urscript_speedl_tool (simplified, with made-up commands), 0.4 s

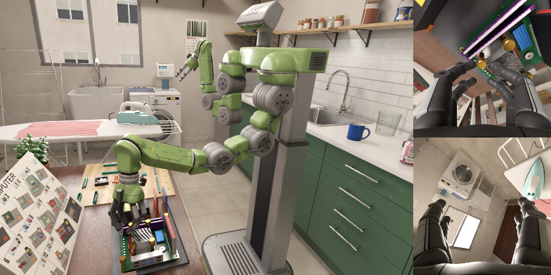R -128 150 1650, -45 62 64, -54 39 -75, 126, tips 18 -74 147, 18 74 147, -18 74 147, -18 -74 147. L -230 542 645, -4 98 -17, 94 -2 -35, 22, tips 18 19 147, 18 -19 147, -18 -19 146, -18 19 147. Base. Camera 1381, 1 34 94, 100 -4 0

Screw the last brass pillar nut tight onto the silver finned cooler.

right: speedl(in_tool([0.000, 0.000, 0.000, 0.00, 0.00, 0.00]), a=5)
right: rq_move(0)
right: set_thumb([0.000, 0.000, 0.000])
right: set_index([0.000, 0.000, 0.000])
right: set_middle([0.000, 0.000, 0.000])
right: set_ring([0.000, 0.000, 0.000])
left: speedl(in_tool([-0.002, 0.000, 0.004, 0.00, 0.00, 0.04]), a=5)
left: rq_move(235)
left: set_thumb([0.000, -0.017, 0.000])
left: set_index([0.000, 0.015, -0.001])
left: set_middle([0.000, 0.014, 0.001])
left: set_ring([0.000, -0.017, 0.000])
set_base([0.000, 0.000, 0.000])
